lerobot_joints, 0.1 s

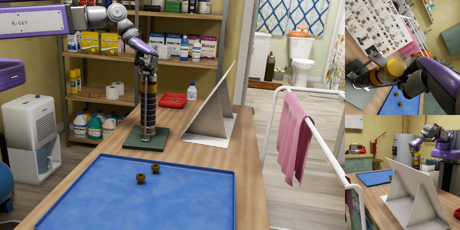R joints -24 96 25 -26 -65 18, 627 174 259, 3 -26 -97, 100 9 1, 0, tips 16 41 119, 17 60 121, 7 32 72, -8 28 66, -17 31 57. Torso joints 705. Base. Camera 908 -838 503, -17 92 -34, 98 19 5
{"j1.pos": -23.5, "j2.pos": 95.8, "j3.pos": 24.7, "j4.pos": -25.6, "j5.pos": -64.5, "j6.pos": 18.0, "grip.pos": 0, "thumb_x.pos": 16.1, "thumb_y.pos": 40.7, "thumb_z.pos": 119.1, "index_x.pos": 16.6, "index_y.pos": 59.8, "index_z.pos": 120.5, "middle_x.pos": 6.8, "middle_y.pos": 31.6, "middle_z.pos": 72.0, "ring_x.pos": -7.9, "ring_y.pos": 28.1, "ring_z.pos": 65.5, "little_x.pos": -16.8, "little_y.pos": 30.7, "little_z.pos": 57.2, "t1.pos": 705.1, "forward.pos": 0.0, "left.pos": 0.0, "turn_left.pos": 0.0}

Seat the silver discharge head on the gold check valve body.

{"j1.pos": -23.6, "j2.pos": 96.6, "j3.pos": 26.5, "j4.pos": -25.2, "j5.pos": -65.6, "j6.pos": 17.6, "grip.pos": 0, "thumb_x.pos": 25.0, "thumb_y.pos": 85.7, "thumb_z.pos": 79.4, "index_x.pos": 27.5, "index_y.pos": 11.3, "index_z.pos": 86.1, "middle_x.pos": 6.8, "middle_y.pos": 32.7, "middle_z.pos": 70.5, "ring_x.pos": -7.9, "ring_y.pos": 29.1, "ring_z.pos": 62.8, "little_x.pos": -16.3, "little_y.pos": 30.7, "little_z.pos": 57.8, "t1.pos": 705.6, "forward.pos": 0.0, "left.pos": 0.1, "turn_left.pos": 0.0}
